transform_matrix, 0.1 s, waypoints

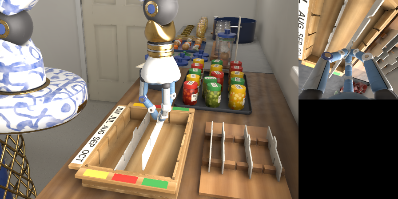R 482 -54 112, 1 1 -100, 100 1 1, 0, tips 0 -10 147, 5 4 146, -6 4 146. Base. Camera 611 -691 427, -22 89 -39, 97 24 0
matrix: -0.005 1.000 0.011 0.482 1.000 0.005 0.009 -0.054 0.009 0.011 -1.000 0.112; gripper: 0.000; thumb: 0.000 -0.010 0.147; index: 0.005 0.004 0.146; middle: -0.006 0.004 0.146
base: 0.000 0.000 0.000

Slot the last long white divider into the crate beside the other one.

matrix: -0.007 1.000 0.015 0.482 1.000 0.007 0.012 -0.054 0.012 0.016 -1.000 0.113; thumb: 0.000 0.004 0.139; index: -0.010 -0.006 0.135; middle: 0.010 -0.006 0.135
base: 0.001 0.000 0.000
